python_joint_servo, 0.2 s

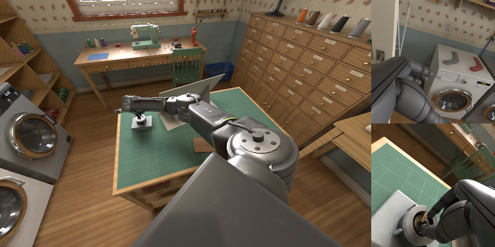R joints 65 27 -76 59 33 -71 81, 674 -256 80, 0 0 -100, 76 -65 0, 5, tips 12 27 105, 13 52 105, 5 37 63, -8 34 56, -18 33 50. L joints 76 117 -48 136 66 -70 129, 387 464 473, 81 -18 -56, -18 -98 6, 81, tips 13 10 103, 18 -89 104, 3 -89 105, -11 -90 102, -24 -88 86. Torso joints 771. Base. Head -47 50. Camera 105 -56 638, 44 -48 -76, -73 -68 0
right.servo_j([1.131, 0.477, -1.324, 1.033, 0.571, -1.241, 1.409])
right.gripper.move(0.005)
right.move_thumb(0.012, 0.027, 0.105)
right.move_index(0.013, 0.052, 0.105)
right.move_middle(0.005, 0.037, 0.063)
right.move_ring(-0.008, 0.034, 0.056)
right.move_little(-0.018, 0.033, 0.050)
left.servo_j([1.333, 2.050, -0.837, 2.377, 1.155, -1.213, 2.243])
left.gripper.move(0.081)
left.move_thumb(0.013, 0.010, 0.103)
left.move_index(0.018, -0.089, 0.104)
left.move_middle(0.003, -0.089, 0.105)
left.move_ring(-0.011, -0.090, 0.102)
left.move_little(-0.024, -0.088, 0.086)
torso.move(0.771)
base.move(0.000, 0.000, 0.000)
head.move(-0.825, 0.866)

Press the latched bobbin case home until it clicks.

right.servo_j([1.151, 0.501, -1.310, 1.083, 0.582, -1.278, 1.404])
right.gripper.move(0.014)
right.move_thumb(0.012, 0.019, 0.105)
right.move_index(0.013, 0.061, 0.105)
right.move_middle(0.005, 0.036, 0.063)
right.move_ring(-0.009, 0.034, 0.055)
